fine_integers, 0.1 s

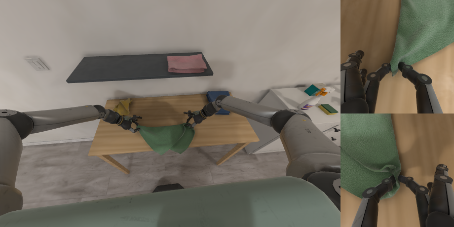R 583 -192 39, 13 51 -85, 99 -8 10, 1, tips 0 -10 146, 23 88 141, 0 9 148, -23 78 145. L 583 181 39, 10 -53 -84, -99 -5 -9, 0, tips 0 10 146, 23 -78 145, 0 -8 148, -23 -78 145. Base. Head -6 52. Camera 131 -8 765, 61 -6 -79, -10 -99 0
58252,-19218,3905,-20079,-18998,-6693,74,0,-983,14560,2303,8801,14072,0,861,14780,-2303,7751,14509,58268,18128,3935,19608,-19162,6613,13,0,1018,14615,2303,-7762,14493,0,-765,14810,-2303,-7798,14528,0,0,0,-1050,9077

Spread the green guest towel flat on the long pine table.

58253,-19225,3909,-20090,-18991,-6699,0,0,-83,13910,2303,9201,13772,0,-889,13580,-2303,8951,13909,58270,18130,3934,19608,-19161,6614,40,0,-1891,12955,2303,-7719,14463,0,3334,11914,-2303,-7791,14534,1,-7,-2,-1034,9059
